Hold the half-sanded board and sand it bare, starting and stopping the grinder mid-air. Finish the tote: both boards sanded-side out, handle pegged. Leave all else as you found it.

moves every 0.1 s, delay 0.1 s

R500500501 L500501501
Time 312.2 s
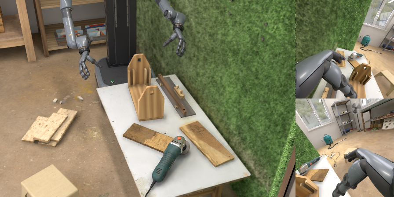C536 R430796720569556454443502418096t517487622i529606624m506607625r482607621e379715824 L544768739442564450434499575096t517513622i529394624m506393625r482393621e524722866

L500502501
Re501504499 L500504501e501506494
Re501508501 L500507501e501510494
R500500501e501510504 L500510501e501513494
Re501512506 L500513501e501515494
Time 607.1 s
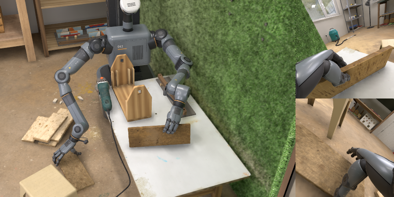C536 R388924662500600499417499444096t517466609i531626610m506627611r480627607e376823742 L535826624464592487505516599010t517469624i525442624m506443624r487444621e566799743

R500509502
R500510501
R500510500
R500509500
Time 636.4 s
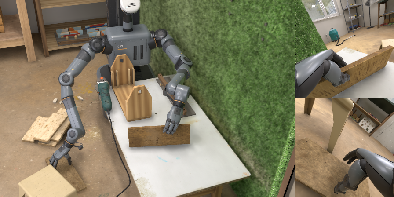C536 R382918643498600494416495445087t517495624i528598625m506598625r483598621e384823734 L535827624464592487505516599010t517469624i525442624m506443624r487444621e566799743

R499500501501500499500t500488495r499513497
Rt500494497
R499500501500500499500
R499500501501500499500
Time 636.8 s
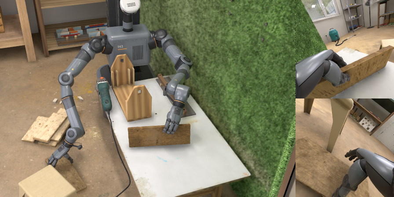C536 R382919644499600495417497445096t517482619i530612620m506613621r481612618e383822734 L535827624464592487505516599010t517469624i525442624m506443624r487444621e566799743

R499500501501500498500
R499499500
R498499501500500499500
R499500501501500499500
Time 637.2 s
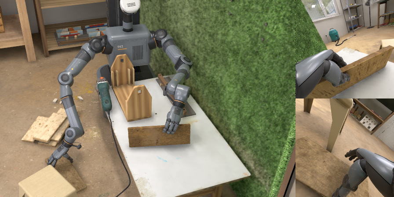C536 R381919644502600496417499445096t517481619i530612620m506613621r481613618e383822735 L535827624464592487505516599010t517469624i525442624m506443624r487444621e566799743

R499500501
R499500501501500499500
R499500501501500498500
R499500501
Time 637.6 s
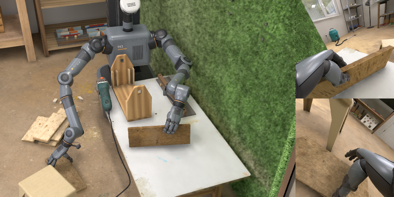C536 R381919645503600497417501445096t517481619i530612620m506613621r481613618e382822735 L535827624464592487505516599010t517469624i525442624m506443624r487444621e566799743

R498500501
R499500501501501499500
R499500501
R499500501501500498500
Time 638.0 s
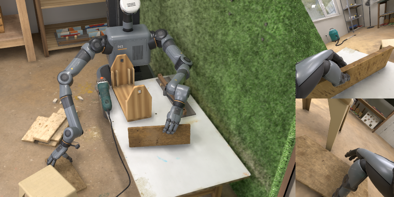C536 R380919645505600498416503446096t517481619i530612620m506613621r481613618e382822735 L535827624464592487505516599010t517469624i525442624m506443624r487444621e566799743

hold
R499500501
R499500501501500499500
R499500501501500498500 Lt505464484m500514493r499503499
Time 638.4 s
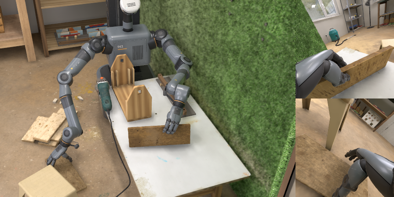C536 R380919645506600499416505445096t517481619i530612620m506613621r481613618e381821735 L535827624464592487505516599010t517469624i525442624m506443624r487444621e566799743

R499499500
R499500501501500499500
R499500501501500499500
R499500500
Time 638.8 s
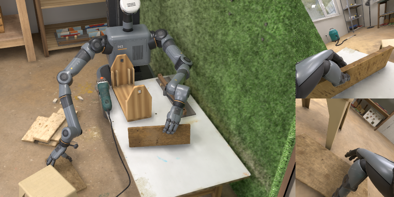C536 R380919646509600501416508446096t517481619i530612620m506613621r481613618e381821735 L535827624464592487505516599010t517469624i525442624m506443624r487444621e566799743

R498500501501500499500
R499500501501500498500
R498502501
R498505501501500499500
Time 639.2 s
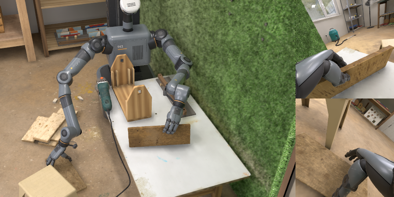C536 R379919646511599502417510446096t517481619i530612620m506613621r481613618e381821735 L535827624464592487505516599010t517469624i525442624m506443624r487444621e566799743

R499508501501500499500
R500509500
R500511500
R500510500
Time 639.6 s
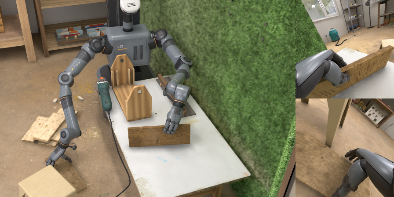C536 R379923646512599503417512446096t517481619i530612620m506613621r481613618e383823735 L535827624464592487505516599010t517469624i525442624m506443624r487444621e566799743

R502507501
R503503502
R504501502
R505500503i500499500
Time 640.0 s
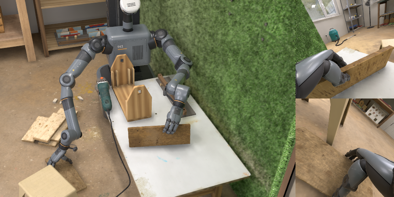C536 R379926647512599503417511446096t517481619i530613620m506614621r481613618e385825735 L535827624464592487505516599010t517469624i525442624m506443624r487444621e566799743

R505501503m500499500
R503503502499500501500
R502504501498500502500i500498501
R502505500i500498501
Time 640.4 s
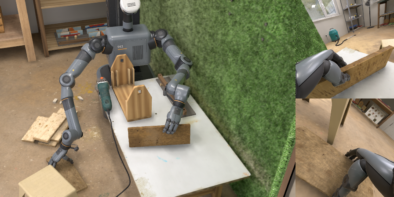C536 R381927648510599502416510446096t517481619i530613619m506614621r481613618e384825735 L535827624464592487505516599010t517469624i525442624m506443624r487444621e566799743

R502506501499500502500i500498501
R502507501499500502500i500498501
R502508502i500498501 L500499500
R504508503t502502501
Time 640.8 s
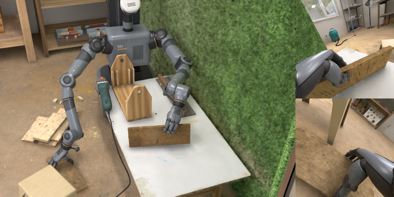C536 R381927647509600500416508446096t516479618i530612620m506613621r481613618e385826735 L535826624464592487505516599010t517469624i525442624m506443624r487444621e566799743

R504508504t502503501
hold
hold
R503508503499500502500t502502501i500497501m500499501
hold
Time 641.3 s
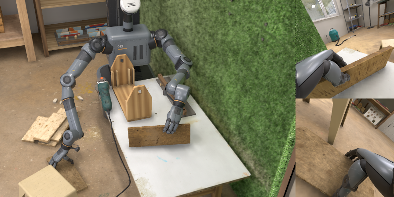C536 R381927648509600501416508446096t516481618i530613620m506614621r481613618e385826735 L535826624464592487505516599010t517469624i525442624m506443624r487444621e566799743

Ri500496502
Rt503502502
R503508503m500498501
R504508503499500502500t503503502
R505508504498500504500i500496501m500499500
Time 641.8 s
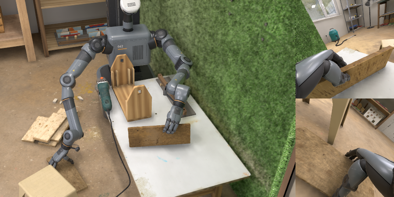C536 R381927648509600500416508446096t516480618i530613620m506613622r481613618e385826735 L535826624464592487505516599010t517469624i525442624m506443624r487444621e566799743

R506507505497500505500e501502500
R507506505496500506500i500496501
R508505505496500508500t503503501
R509504506495500509500i499495502m500499500
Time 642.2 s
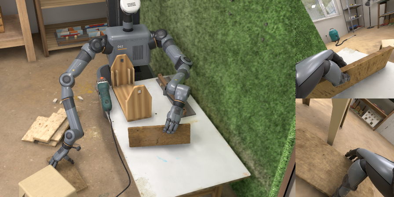C536 R381926648505600497416503446096t517481619i530613620m506613621r481613618e384825736 L535826624464592487505516599010t517469624i525442624m506443624r487444621e566799743

R509503506493500511500
R509503506493500512500
R509503506493500512500r500498500
R509504506494500510500i499493503
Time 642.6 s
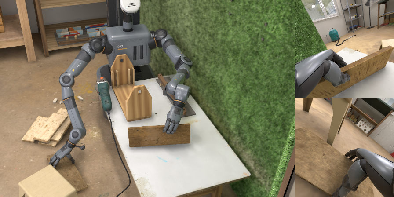C536 R383924649492599490417488446096t517482619i530614619m506614621r481614617e383826737 L535826624464592487505516599010t517469624i525442624m506443624r487444621e566799743

R508506506495500509500m500497501
R507507505496500506500i499492503
Rm500496501r500497501
R505509503499500502500i499491503
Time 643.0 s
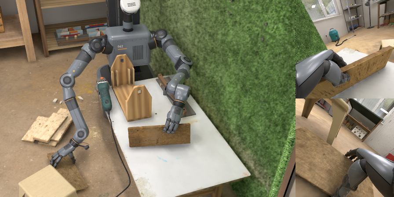C536 R384922649482597483418476448096t517482619i530614619m506615621r481614617e384827737 L535826624464592487505516599010t517469624i525442624m506443624r487444621e566799743

Rr500497502
Rt503502501i499491504m500495501
R505509504499500503500i499490504r500497502
R507508505497500505500
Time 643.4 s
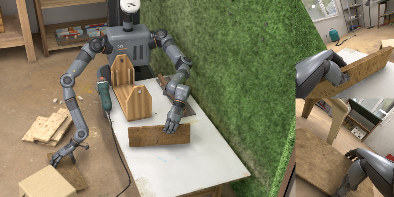C536 R384922649481597482419475448096t517481618i530614619m506614621r481614618e384828737 L535826624464592487505516599010t517469624i525442624m506443624r487444621e566799743

R508506506495500508500r500496501
R509505506494500511500
R510504507492500513500i499490504m500495501
R511504508491500514500
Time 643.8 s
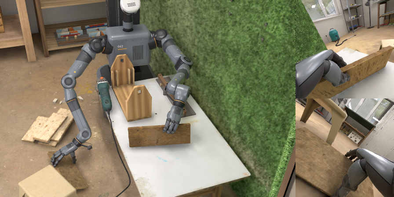C536 R385920650470592476422462450096t517481618i530613620m506614621r481613618e386829738 L535826624464592487505516599010t517469624i525442624m506443624r487444621e566799743

R511504508491500515500i499489504
R511504508491500515500i499489503
R512505508491500515500m500495501
R512505508491500514500i499489503
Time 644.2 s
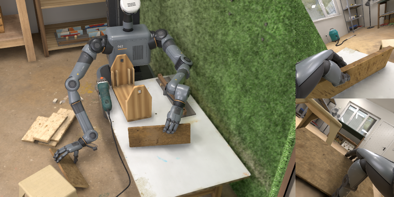C536 R387917652453581464432441456096t517481618i530613620m506613621r481613618e391834738 L535826624464592487505516599010t517469624i525442624m506443624r487444621e566799743

R511506508492500513500
R510506507492500512500i499488504
R508507506494500509500t502503501m500494501
R506507505496500506500
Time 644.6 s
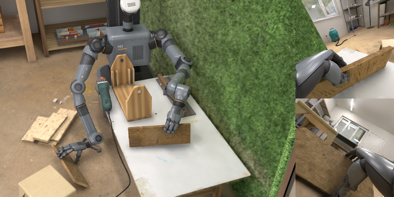C536 R390915654440567456444425464096t517481618i530613619m506614621r481614617e399839738 L535826624464592487505516599010t517469624i525442624m506443624r487444621e566799743

R505507504498500504500
Rt500503502i500496502m500497501r500498501
Rt500507503
Rt500510503i500494502m500496501
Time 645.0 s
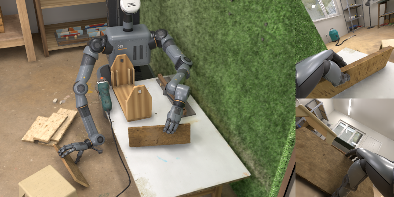C536 R391915654437562454448422466096t517482619i530615619m506615620r481615617e403841738 L535826624464592487505516599010t517469624i525442624m506443624r487444621e566799743

Rt500507502i500494502m500496501r500497501
R501506502499500501500t500503501i500495502r500497501
R501505502499500502500t500504501
R503503504499500502500t500507502i499492503m500494501e507501498
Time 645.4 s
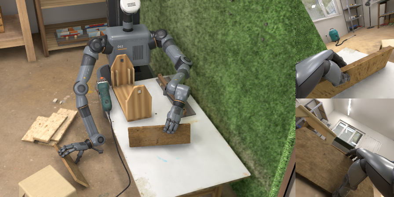C536 R392915654437562453448421467096t516484619i530616618m506617620r481617616e403842739 L535826624464592487505516599010t517469624i525442624m506443624r487444621e566799743

R506501505t500508503m500493502e501499498
R509499507501500499500t500508503i499491504e494498500
R512498509502499497500t500507502i499491504m500493502e488496501
R513497511502497496500
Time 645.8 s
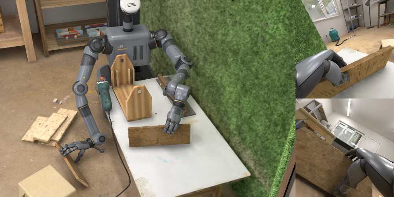C536 R394913656437562453448421466096t516491622i530615618m506616620r481616616e402841738 L535826624464592487505516599010t517469624i525442624m506443624r487444621e566799743

R514497513502496496500t500489496i500497501m500497501
R515498513503496495500i500497502
R515499513503496495500m500497502r500497502
R514500513504496496500i499495502m500495502r500496502
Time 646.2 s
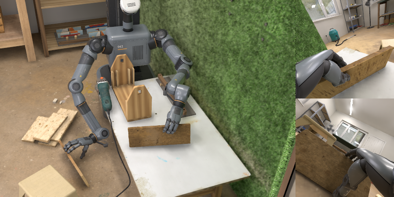C536 R401911661443566452446425462096t516484619i530615619m506616620r481615617e395838739 L535826624464592487505516599010t517469624i525442624m506443624r487444621e566799743

R512500512504497496500i499494502m500494502
R510502510504498497500i499493502m500493502r500495502
R507503507503499498500i499494503m500493502 Li499517493m500515492r499504499
R505504505502499498500i499494503m500493502r500495502
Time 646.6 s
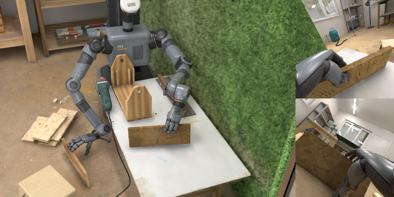C536 R406910665447570452445428456096t516481618i530614619m506616620r481614617e391836740 L535826624464592487505516599010t517469624i525442624m506443624r487444621e566799743

Ri499494503m500492502
Ri499493502
Ri499494502m500492502
Rm500492503
R498503501i499494502
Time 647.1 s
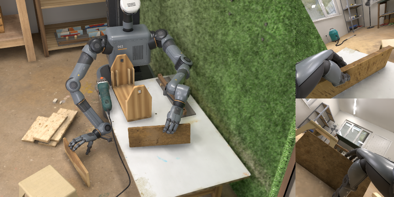C536 R407909666447570452446428456096t516482618i530612620m506614621r481613618e391836740 L535826624464592487505516599010t517468624i525442624m506443624r487444621e566799743

R499500501
R499498501
R498496501i500496502r500498500
R498496500i500498501r500500499
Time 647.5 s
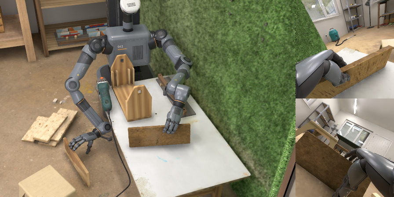C536 R407908666448571452445429455096t516482618i529609621m506611623r482610619e390835740 L535826624464592487505516599010t517468624i525442624m506443624r487444621e566799743

R498496500t501499500i500501500m500496501r500501500
R498495499500499500500t501500500i500503499m500500501r500499502
R496494499501498500500t500505502i500501500r500495503e493491498
R494493498501495500500t500509503i500497501m500499500r500497502
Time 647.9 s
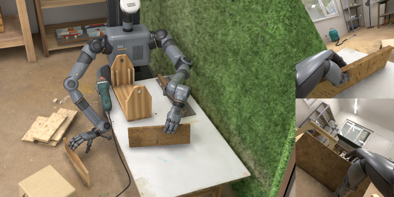C536 R406906666448571452445430454096t517481618i529609621m506608624r482610620e388834740 L535826624464592487505516599010t517468624i525442624m506443624r487444621e566799743

R492493497501493500500t500509503m500497500r500497501
R490494496501492500500t500501502i500498502
R489494496501491500500t500499501m500498501r500498500
R489495496501492500500t500500501i500499501m500497501r500496500
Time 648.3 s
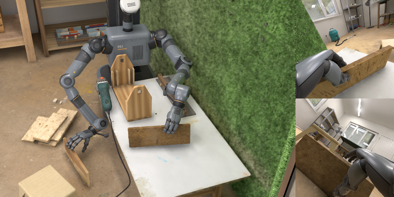C536 R403903664454572448450431448096t517488622i529607623m506606624r482606621e383829740 L535826624464592487505516599010t517468624i525442624m506443624r487444621e566799743

R491495496502494500500t500503501i500496501
R493494495502495499500t500504501i500496501m500496500r500496500
R495492494502497499500m500496500r500497500
R496492494504498498500t500505501i499494501m500496500r500496500
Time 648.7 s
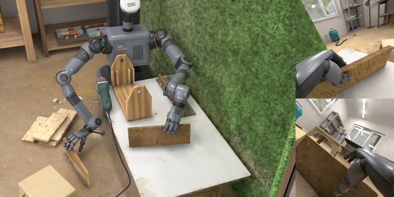C536 R399901662459574447455433442095t517491623i529603624m506602625r483601621e377823741 L535826624464592487505516599010t517468624i525442624m506443624r487444621e566799743

R496491494505498497500t500507501i500495501m500499500r501494500
R496491493506499496500t500517502i499491502m500497500
R497492494507499495500t500505500i500496500m500495500
R498492494507499495500t500502500r500496500
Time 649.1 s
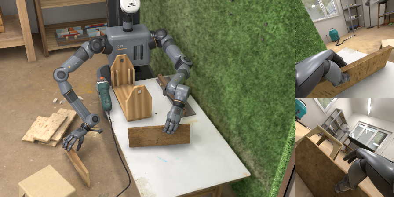C536 R398898660464580452453440435079t517502625i528596626m506598625r483595621e374818741 L535826624464592487505516599010t517468624i525442624m506443624r487444621e566799743

R498492494507500496500t500498499i500499499m500495500
R500493495507500496500t500502500i500497500m500495500r500495500
R501494495507501496500i500496500m500495500e497488496
R501495494508502496500t500503500i500496500m500495500r500495500
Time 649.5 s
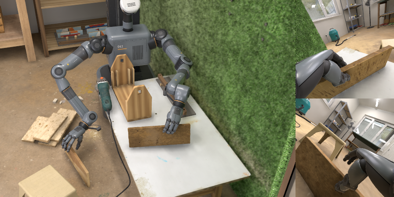C536 R398895658469587461450450429073t517502624i528593625m506592625r483591621e371813741 L535826624464592487505516599010t517468624i525442624m506443624r487444621e566799743

R502496494509502497500i500497500m500495500
R502495494508503497500t500502500i500496500m500495500r500495500
R502496493509504497500t500503500i500496500m500496500 Lr499504498
R502497492509505497500i500496500m500495500r500495500
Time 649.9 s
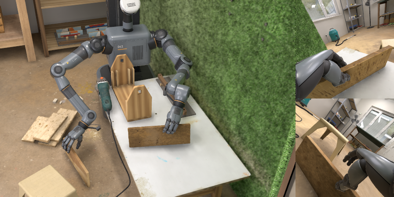C536 R399894655472592473445462426065t517505624i527588625m506586625r484586621e371809739 L535826624464592487505516599010t517468624i525442624m506443624r487444621e566799743

R502497492509505498500t500503500i500496500
R502497492509506498500t500508500i500496500m500495500r500495500
R503498493510506497500t500503500i500496500m500496500r500496500
R502499494509506497500t500503500i500496500
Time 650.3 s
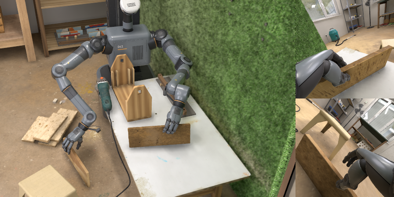C536 R400893653474596489437474426055t517510624i527583625m506581625r484581621e373809736 L535826624464592487505516599010t517468624i525442624m506443624r487444621e566799743

R502499494509507498500t499503500i500496500m500498500r500498500
R502500494508508498500i500497500
R502501495508508497500t500503500i500498500
R503502495508509497500t500502500i500498500m500499500
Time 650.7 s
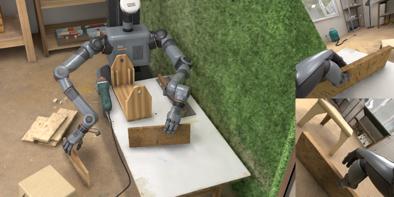C536 R401893651478597504429486431049t517513624i526579625m506578625r485579621e378810731 L535826624464592487505516599010t517468624i525442624m506443624r487444621e566799743

R503503495508510498500t501508499i500495499m500497499
R503504495508511498500t500501500i500499500m500500499
R503505495507511498500i500501500m500501500e520504487
R503504497505508498500
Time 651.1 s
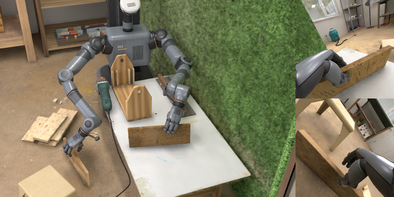C536 R402895649483597519419497442042t517518624i526576625m506577624r485578621e385812727 L535826624464592487505516599010t517469624i525442624m506443624r487445621e566799743

R501501499503504499500
hold
hold
R500501500t500501500i500499500m500499500r500499500 Lt504465484r499503499
R500505500t500505500i500495500m500495500r500495500
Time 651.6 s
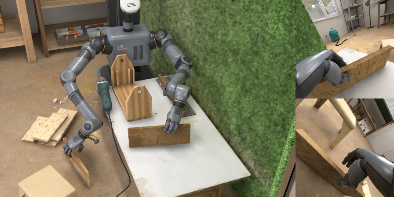C536 R403896649486596524416500446046t517516624i526578625m506578625r485578621e389813724 L535826624464592487505516599010t517469624i525442624m506443624r487445621e566799743

R501510500
R501513500499501500500t500505500i500495500m500495500r500495500
R500513500t500508498i500496499m500498499
R501513500t500501500i500499500m500499500
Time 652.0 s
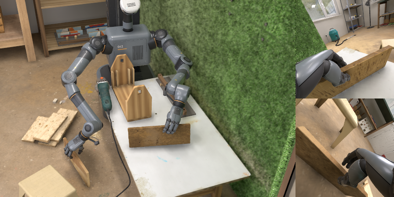C536 R403900649486596523415500447037t517520624i526573625m506573625r485574621e391815724 L535827624464592487505516599010t517469624i525442624m506443624r487444621e566799743

R501512500t500506499i500496500m500498500r501494500
R500510500t500499500i500499500r500497500
R500506500t500504500i500495500m500495500r500495500
R500502500t500503500i500496500m500495500r500494500
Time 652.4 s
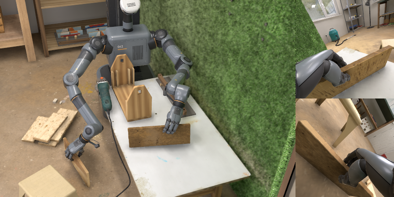C536 R403905649486596523415500447029t517525623i526570625m506571624r485569621e393818724 L535826624464592487505516599010t517469624i525442624m506443624r487444621e566799743

Rm500495500
R500500500t500503500i500496500m500495500r501494500
Rt500503500i500495500m500495500r501494500
Rt500503500m500495500r501494500
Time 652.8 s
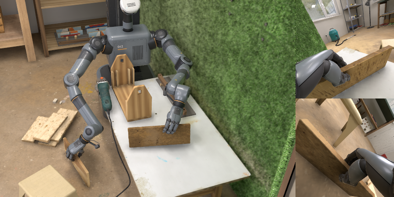C536 R403906649486596523415500447021t517528623i525565625m506565624r486563621e393818724 L535826624464592487505516599010t517469624i525442624m506443624r487444621e566799743

Rt500504500i500495500m500495500r501494500
Rt500499500i500495500m500495500r500500499
Ri500495500m500495500
Ri500495500m500499500
